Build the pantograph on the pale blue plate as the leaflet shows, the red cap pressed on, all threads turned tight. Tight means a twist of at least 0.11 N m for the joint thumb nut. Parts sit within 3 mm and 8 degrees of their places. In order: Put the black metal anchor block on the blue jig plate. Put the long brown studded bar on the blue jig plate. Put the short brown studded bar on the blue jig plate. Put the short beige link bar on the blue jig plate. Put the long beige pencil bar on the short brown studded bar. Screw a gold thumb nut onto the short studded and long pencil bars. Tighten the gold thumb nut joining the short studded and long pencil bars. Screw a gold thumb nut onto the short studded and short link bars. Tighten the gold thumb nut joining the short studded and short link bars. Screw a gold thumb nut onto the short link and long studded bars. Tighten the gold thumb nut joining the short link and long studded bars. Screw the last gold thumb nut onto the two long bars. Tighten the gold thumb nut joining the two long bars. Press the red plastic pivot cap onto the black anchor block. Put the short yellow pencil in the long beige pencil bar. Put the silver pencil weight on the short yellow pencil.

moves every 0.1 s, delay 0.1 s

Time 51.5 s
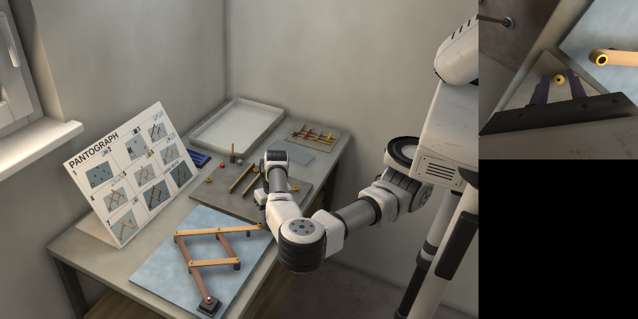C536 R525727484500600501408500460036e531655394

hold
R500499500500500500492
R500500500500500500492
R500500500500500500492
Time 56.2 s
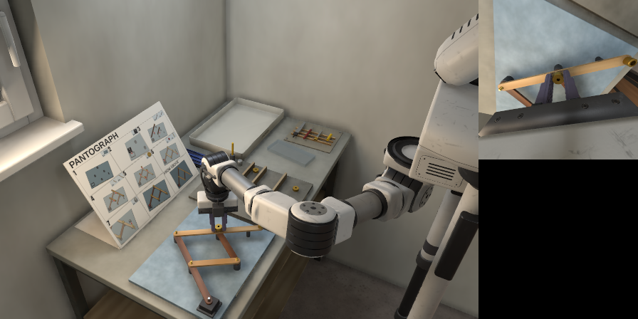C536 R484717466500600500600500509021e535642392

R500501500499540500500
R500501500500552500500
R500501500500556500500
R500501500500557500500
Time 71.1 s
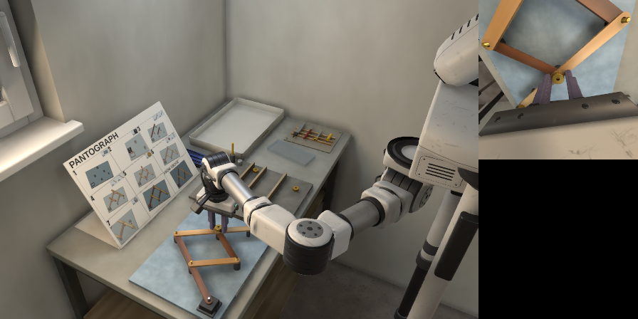C536 R484718466500600499405500532028e534653390

R500500500501442501500
R500500500501442501500
R500500500500442500500
R500500500500442500500
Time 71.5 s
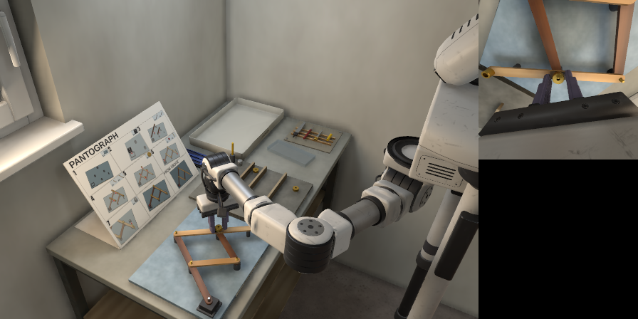C536 R484718466500600500418499442028e534651391

R500500500500442500500
R500500499500442501500
R500500500500442501500
R500500500500442501500e501498499
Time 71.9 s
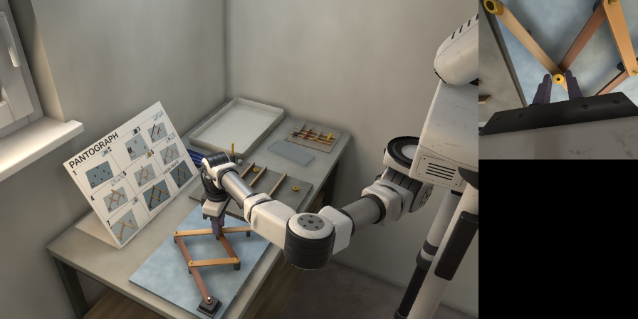C536 R484718466500600500488500401028e534649391

R500500500500442501500
R500500500500442500500
R500499500500442500500
R500500500500442501500
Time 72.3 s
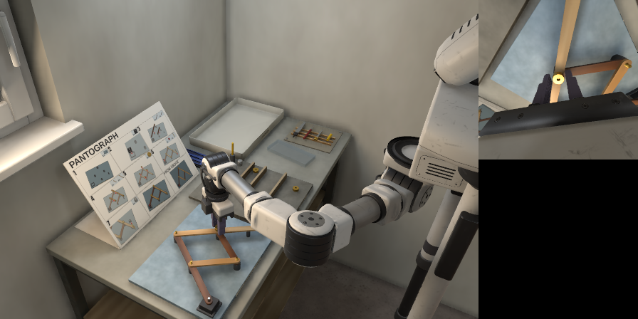C536 R484718466500600500557500418028e534648391

R500500500500442501500
R500500500500443501492
R500500500500447500500
R500500500501455500500e500498501
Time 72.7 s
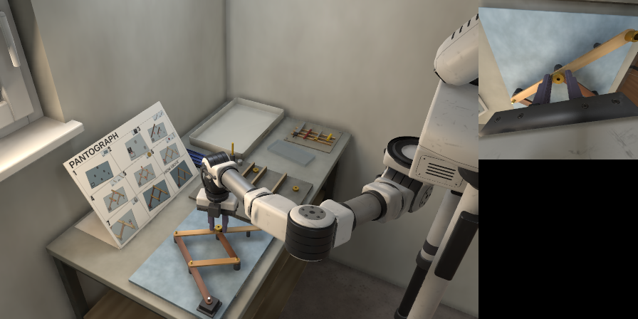C536 R484718466500600499600500495028e534644392

R500500500500472500500
R500500500500489500500
R500500500500498500492
hold
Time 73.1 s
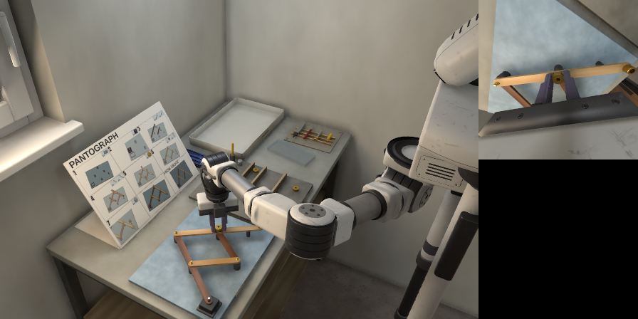C536 R484718466500600500598500520021e534644392

R500500500500500500492
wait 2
R500500500500523500500
R500500500500546500500
R500500500500557500500
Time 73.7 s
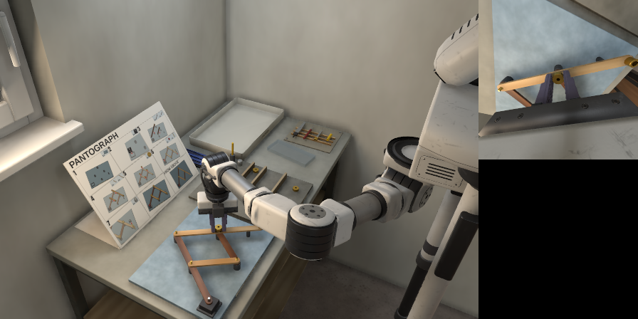C536 R484718466500600500600500499021e534644392

R500500500500557500500
R500500500500557499500
R500500500500558499500
R500500500500558500500e499510499
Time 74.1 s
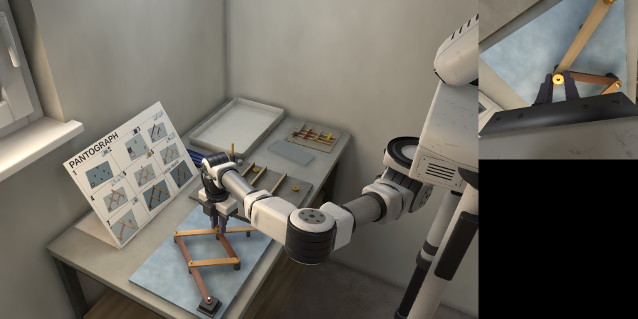C536 R484718466500600500559500420021e534647391

R500500500500557500500
R500500500500557500500
R500500500500558499500
R500500500499558499500
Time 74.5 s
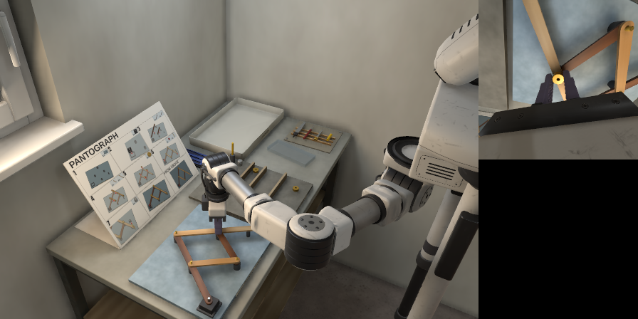C536 R484718466500600500481500402021e534650391

R500500500499557500500
R500500500500557500500
R500500500500557499500
R500500500500558499500
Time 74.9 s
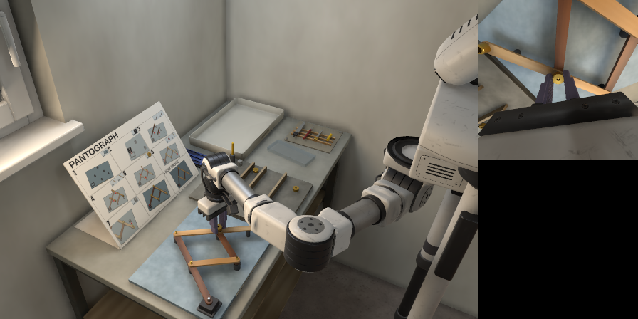C536 R484718466499600500421499439021e534651390

R500500500500558499500e500507499
R500500500500557500500
R500500500500557500500
R500500500499558500500
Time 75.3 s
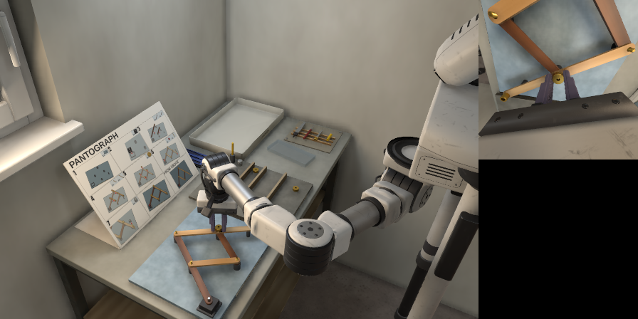C536 R484718466499600500404499527020e534653390

R500500500499558499500
R500500500500558499500
R499500500500558499500
R499500500500558500500
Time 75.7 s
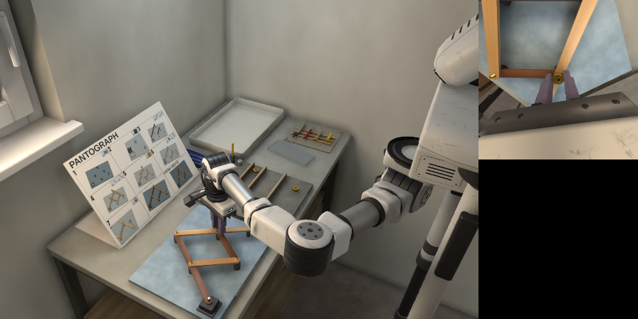C536 R484718466500600500454500589022e534654390

R500500501500558500500
R500500500500558500500e499505501
R500500500499554500500
R500500500499535500500
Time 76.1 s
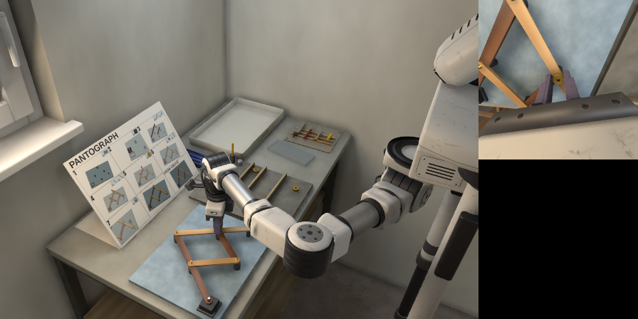C536 R484718466499600500524500597022e534655390

hold
hold
R500500499500500500500
hold
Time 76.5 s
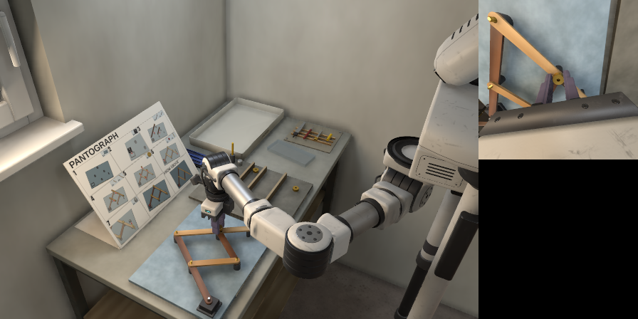C536 R484718466499600500544501590021e534655390

hold
R500500500500522499500
R500500500500540499500
R500500500500532500500
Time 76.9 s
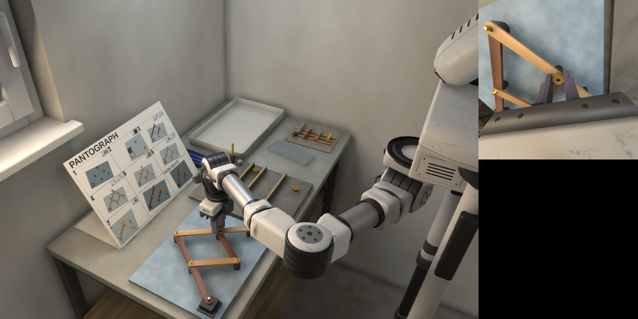C536 R484718466500600500567500574021e534656390

hold
R500500499500503500500
hold
hold
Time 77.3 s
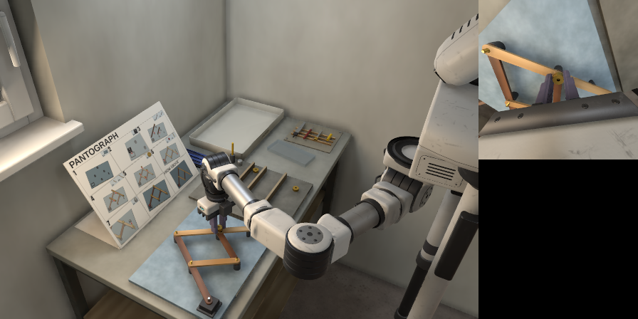C536 R484718466500600500575500567021e534656390

R500500500499500500510
hold
hold
hold
R500498500
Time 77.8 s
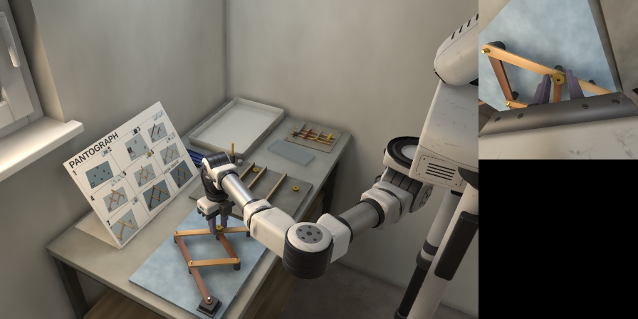C536 R484718466500600500575500567031e534656390

R499490504500496500500
R498481510500488500500
R496480524500472500500
R493485538500458500505
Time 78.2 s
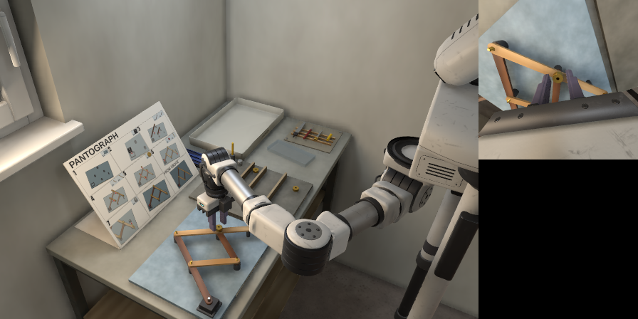C536 R484714468500600500570500572031e533653392

R492491546500451500500
R492494548500449501500
R493496548500449501500
R492498548500449501500
